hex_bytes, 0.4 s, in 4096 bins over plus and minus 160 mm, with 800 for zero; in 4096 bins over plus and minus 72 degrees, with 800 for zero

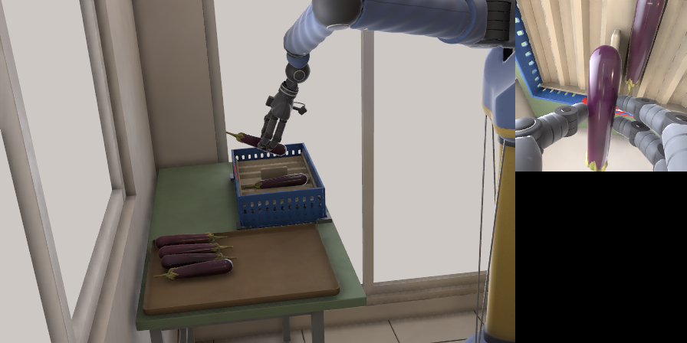R -23 700 1962, -44 89 14, 7 19 -98, 31, tips 0 -27 176, 15 27 178, -15 26 178. Base. Camera 1765, -3 38 92, 100 7 0

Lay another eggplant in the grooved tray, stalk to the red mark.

9EB3B791583898C7E3E52800800800800800800800800800800800800
